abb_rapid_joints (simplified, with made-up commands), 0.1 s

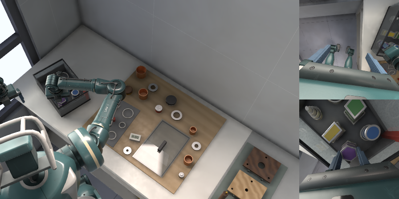R joints 79 56 -83 106 76 -87 77, 470 -270 857, 12 -6 -99, -45 -89 0, 44. L joints 108 4 -91 74 -73 96 -109, 463 -42 1028, 0 0 -100, 0 -100 0, 110. Torso joints 330. Base. Camera -497 -93 2386, 40 -31 -86, -58 -81 3
T_ROB_R: MoveAbsJ [78.8,56.0,-83.4,106.4,75.6,-87.4,77.2], v10, fine, tool0;
T_ROB_R: g_MoveTo 43.9;
T_ROB_L: MoveAbsJ [108.0,4.4,-90.6,74.2,-72.9,95.6,-109.5], v10, fine, tool0;
T_ROB_L: g_MoveTo 110.0;
Set_torso [329.8];
Set_base [0.0,0.0,0.0];

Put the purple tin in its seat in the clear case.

T_ROB_R: MoveAbsJ [78.2,55.9,-83.6,106.2,75.1,-86.8,77.3], v30, fine, tool0;
T_ROB_R: g_MoveTo 40.4;
Set_base [0.0,0.2,0.0];
